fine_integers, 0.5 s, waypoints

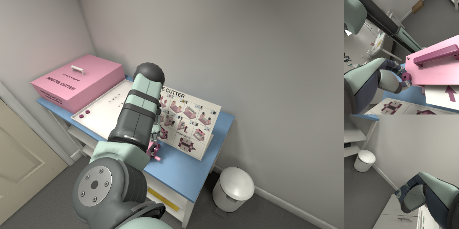R 393 -411 243, -1 0 -100, 94 35 -1, 0, tips 18 37 68, 15 38 104, 5 37 62, -9 34 56. L 299 495 123, 0 -1 -100, 50 86 -1, 18, tips 15 -25 104, 19 -57 105, 5 -54 105, -9 -34 50. Base. Head 54 46. Camera 103 67 756, 40 57 -72, 81 -58 0
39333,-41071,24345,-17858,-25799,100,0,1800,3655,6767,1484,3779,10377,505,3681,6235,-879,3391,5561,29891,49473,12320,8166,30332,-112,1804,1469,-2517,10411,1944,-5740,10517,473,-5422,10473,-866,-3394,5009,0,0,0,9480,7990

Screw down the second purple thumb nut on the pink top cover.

39285,-41162,24326,-17857,-25803,84,0,1856,3673,6723,1415,3911,10412,507,3681,6225,-881,3391,5551,29747,49372,12569,15762,27264,-185,280,1144,-4252,9797,1877,-4858,10226,494,-4760,10154,-869,-3589,4736,-7,6,2,9466,7993
